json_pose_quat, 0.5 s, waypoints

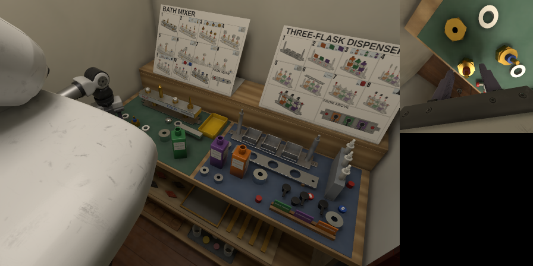R 596 307 42, 0 -1 -100, 79 -61 1, 52. Camera 97 -315 676, 66 30 -69, 40 -91 -1
{"arm": {"position": [0.596, 0.307, 0.042], "rotation": [0.003, 0.897, 0.441, 0.000], "gripper": 0.052}}

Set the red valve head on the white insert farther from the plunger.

{"arm": {"position": [0.596, 0.307, 0.016], "rotation": [0.000, 0.894, 0.447, 0.003]}}
